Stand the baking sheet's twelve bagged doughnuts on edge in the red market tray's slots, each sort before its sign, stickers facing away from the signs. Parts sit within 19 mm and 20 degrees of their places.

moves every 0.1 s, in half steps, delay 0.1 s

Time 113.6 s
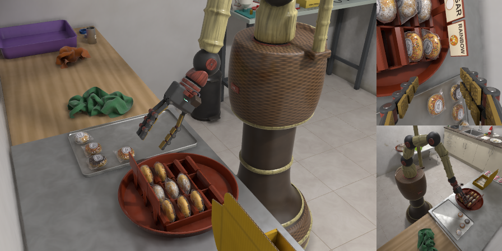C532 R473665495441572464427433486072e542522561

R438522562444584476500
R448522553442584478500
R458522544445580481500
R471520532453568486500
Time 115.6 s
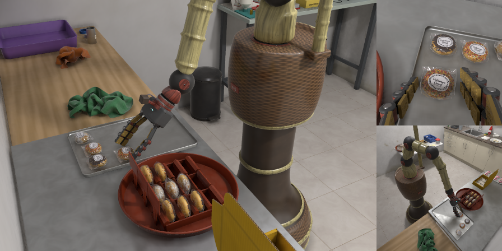C532 R452686511436571470445484582072e531543567

R501498504
hold
R501498504500500500476
hold
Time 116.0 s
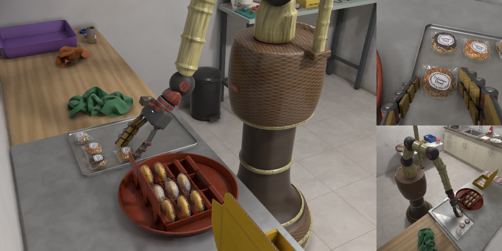C532 R452686511436571470445485582069e530544567

hold
hold
hold
R501496502
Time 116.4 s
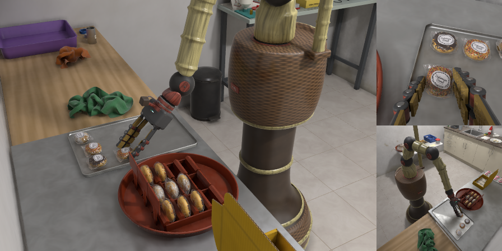C532 R452687511436571470445485582046e530544567

R501494502
R501480502
R504464501
R515448496500498500500
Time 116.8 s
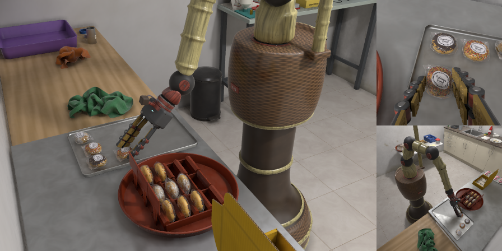C532 R452685510436571470445485582046e531543567

R532442489500496500500
R550444478500492500500
R561454473500490500500
R556470477500490500500
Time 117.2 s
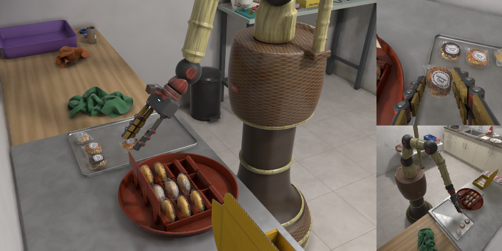C532 R459674507437571467441484580046e536534568

R542482485500492500500
R521490492
hold
hold
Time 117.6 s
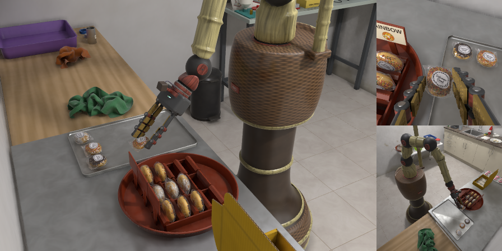C532 R467671504438570465438484577046e542530568

hold
hold
R503496503
hold
R503496503
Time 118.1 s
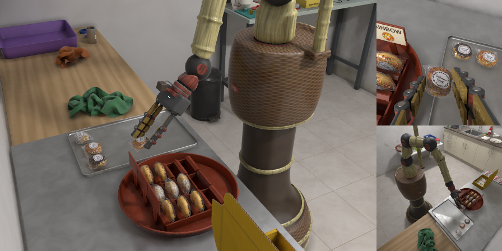C532 R467671504438571465438484577046e542530568

hold
hold
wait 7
R502496501503494503500
R504494501510484508500
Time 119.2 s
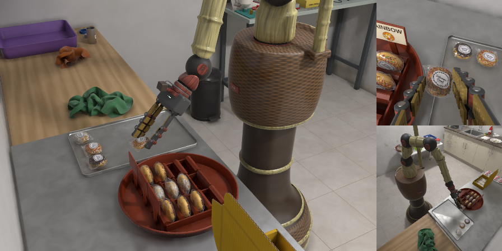C532 R467671504438570464437483576046e542530568

R510494497527462516500
R516492490542442524500
R525490483552426532500
R534488479557420537500
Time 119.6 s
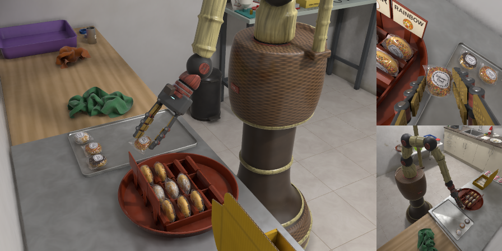C532 R469670502441571461422460548046e541529568

R539488475558416539500
R540488473556416539500
R538486473554416540500
R540486473554416541500
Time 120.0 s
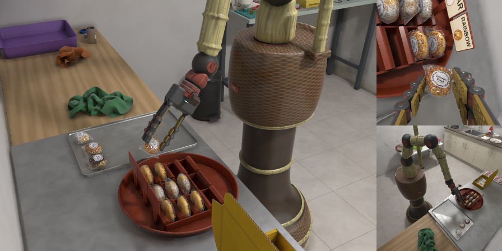C532 R477669496445571456430432478046e543526565

R540486473553416544500
R538486473551416544500
R537488476549416545500
R533488477547416545500
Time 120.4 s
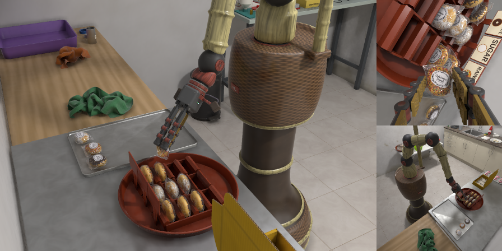C532 R485666490450572452483438424046e545522563

R528490482545418546500
R523494486540422543500
R516504492532440535500
R510516497521460524500
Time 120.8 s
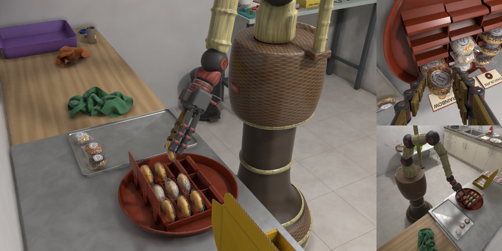C532 R491666486456573448547469417046e546521562

R506522498511478511500
R502524501
R501522502
R501518504
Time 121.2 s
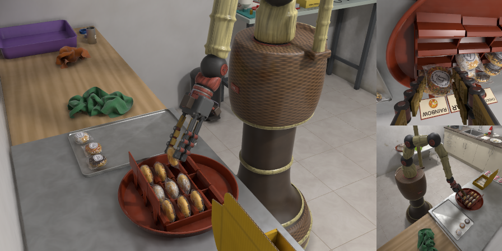C532 R491671485458574447560479423046e545524559

R501506502
R503504503
R501508504500498500500
R501516504501498498500
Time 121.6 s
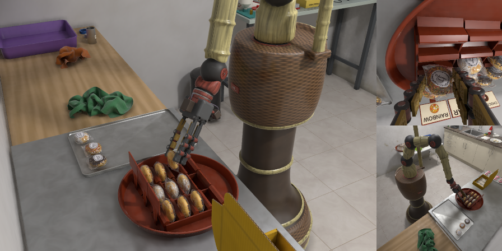C532 R491674485458573447560479423046e544526558

R501516504503498495500
R503510503504498493521
R503502503
hold
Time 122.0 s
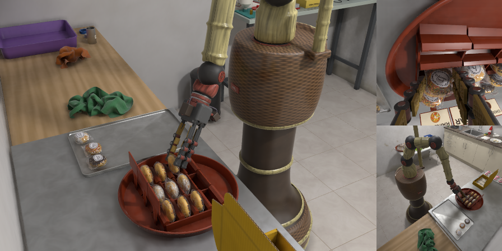C532 R492677485461576448560479423046e542528557

hold
hold
hold
hold
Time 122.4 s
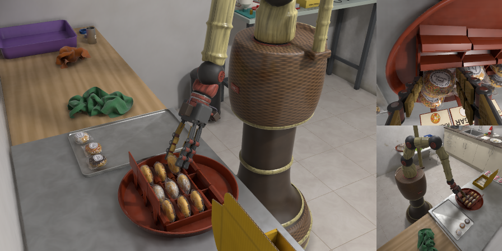C532 R492677485461576448560479423063e542528557

hold
hold
hold
hold
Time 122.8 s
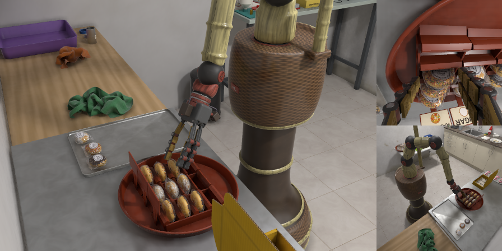C532 R492677485461576448560479423067e542528557

hold
R499496502
hold
hold
hold
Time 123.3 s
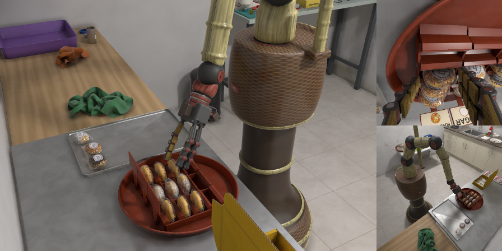C532 R491677485461576448560479423067e542528557

R505486505
R510474506
R512456507
R513448509497504497500
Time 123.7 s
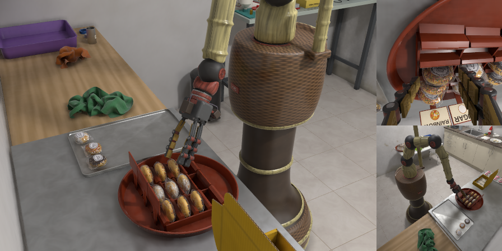C532 R492674486461576448560479423067e543527558

R503452512489520489500
R487466512480540478503
R462482514470562466500
R440492516462578458500
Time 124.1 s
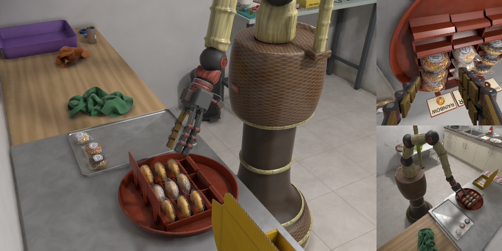C532 R492666488459575449541465416067e546520562

R419496523455586456500
R410500526453588456500
R404502529451588457500
R404504527449588457500
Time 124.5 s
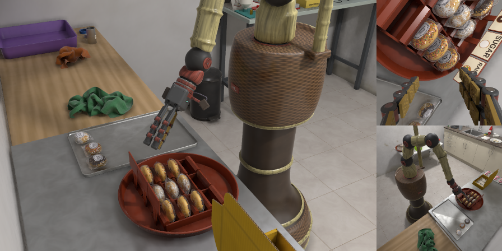C532 R474667492453574452473436428070e540523565

R404508527448586460500e451536503
R404510527447586462500e448538499
R404512527445586463500
R408514526443586463500
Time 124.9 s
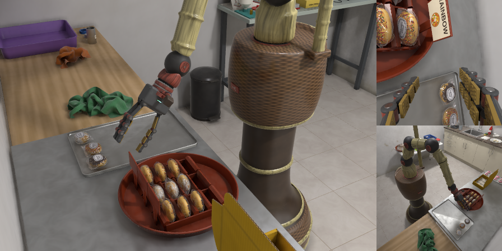C532 R451670498445572457422438496070e529531567

R417514524441584466500
R431514522442582468500
R449514518447574473500
R464510512457560476500
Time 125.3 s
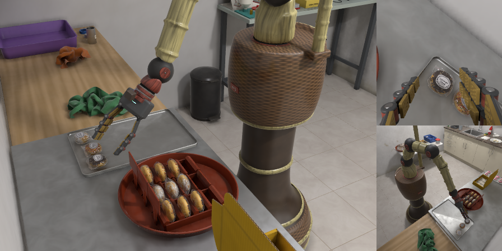C532 R437673501439570462425465556070e524537568

R482510509471540485500
R491504506484520494500
R501502504494508500500
hold
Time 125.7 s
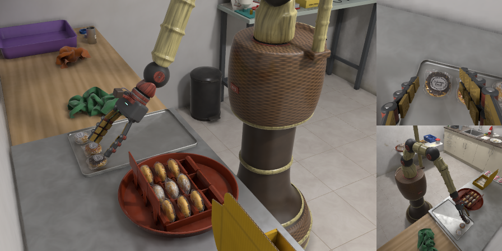C532 R433676502437569465439484578070e523541568

hold
hold
R494512500
R489528497
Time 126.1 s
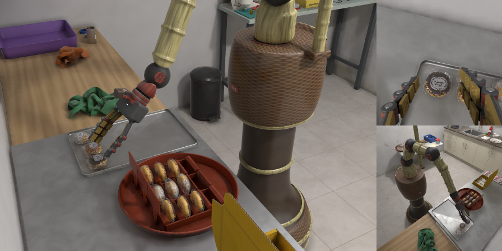C532 R433676502436569465440484578070e522542567

R488542495
R490540494500500500496
R496532499
R501516502
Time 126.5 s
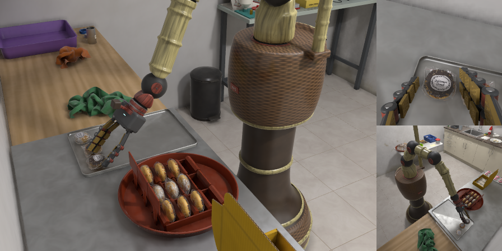C532 R431685500437569465440484578070e520549565

R502504506
hold
R501498504
R501500502499500498479
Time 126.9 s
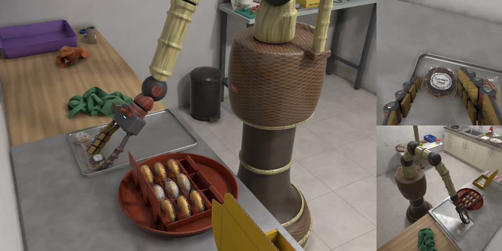C532 R431686501437569465440484578066e519551565

R501498502
hold
hold
hold
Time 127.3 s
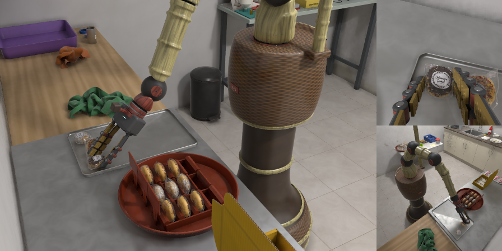C532 R431687501437569465440484578046e519551565

hold
R501494502
R501480502
R504464501
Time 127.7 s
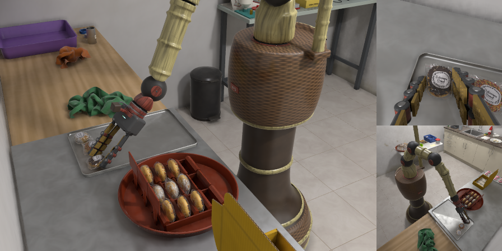C532 R431686501437569465440485578046e519551565

R515448494499496502500
R530442488500494500500
R548444479500492500500
R560452470500492500500
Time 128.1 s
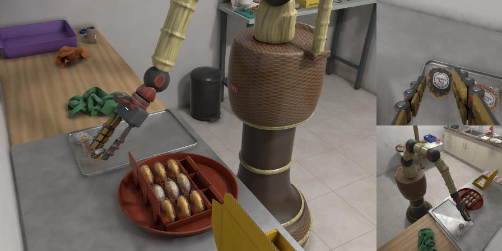C532 R434676499438569463437484576046e522544566

R557470473500492500500
R540480479500494500500
R521492492
hold
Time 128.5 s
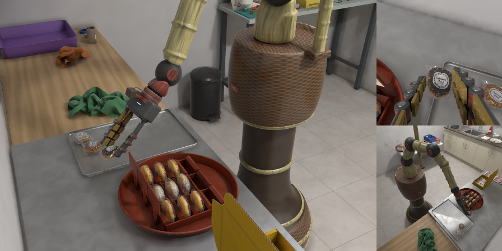C532 R445671493439569460434484573046e529537565

hold
hold
hold
hold
hold
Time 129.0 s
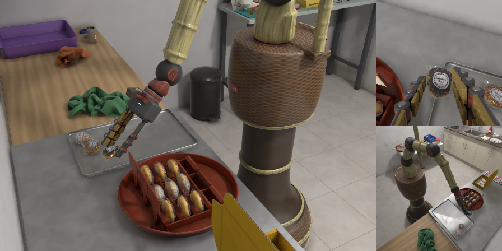C532 R445671493440569460434484573046e529537565

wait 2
R505492503502496501500
R511488501505490503500
R527482501515478509500
R546478502525468516500
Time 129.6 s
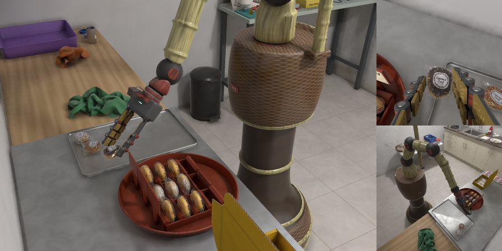C532 R447670493441570459429479567046e531535565

R574474497533454522500
R598476495540446527500
R618476492543440528500
R628476485543438530500
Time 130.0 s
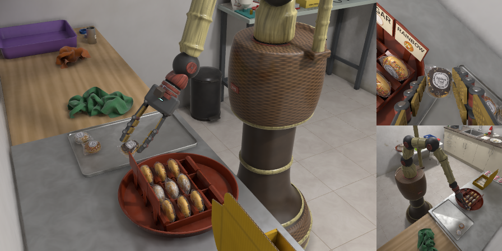C532 R463666492443570457418454535046e537529565

R629476478543438530500
R623480474541438531500
R613482466541438531500
R604486462542438532500
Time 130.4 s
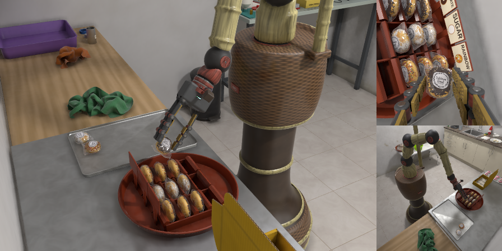C532 R489661486447571454428434481046e549520562

R592488455540438533500
R580492452538438533500
R566492445538438533500
R557496442538436533500
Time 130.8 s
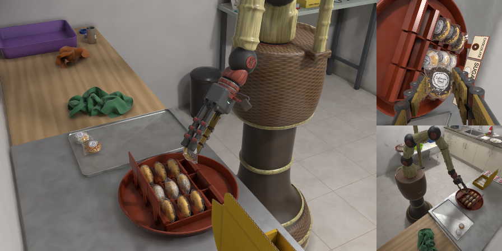C532 R508660477450572452463432436046e559516556

R544498439536436534500
R534502441536436534500
R523502446534436534500
R514504451532438535500
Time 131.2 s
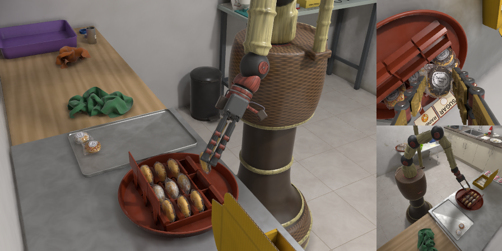C532 R517661462455574449520453414046e563518547

R507508463529444532500
R503512472524452527500
R502520485517466518500
R502528491509478512500
